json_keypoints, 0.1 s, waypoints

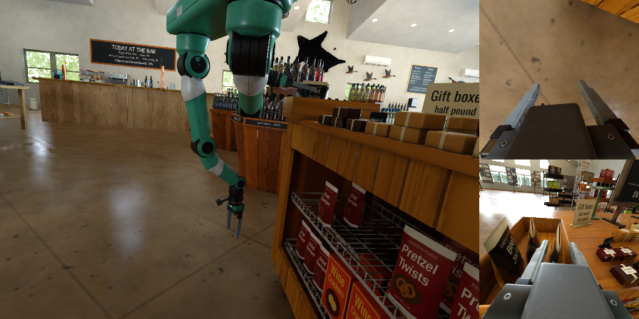R 468 62 969, 81 -55 -19, -56 -83 0, 44. L 229 199 302, 0 0 -100, 0 -100 0, 80. Base. Camera -336 -758 896, 50 84 -22, 87 -49 9
{"right": {"points": [370.7, 127.6, 991.7, 486.4, 88.6, 968.6, 450.5, 35.1, 968.6]}, "left": {"points": [229.1, 199.4, 422.0, 229.1, 149.4, 301.9, 229.0, 249.4, 302.0]}, "base": [0.0, 0.0, 0.000]}

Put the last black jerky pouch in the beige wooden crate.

{"right": {"points": [344.4, 145.1, 997.0, 461.3, 108.2, 974.7, 424.1, 51.9, 974.6]}, "left": {"points": [229.3, 199.8, 422.4, 229.3, 149.8, 302.4, 229.3, 249.8, 302.4]}, "base": [0.4, -0.2, 0.000]}
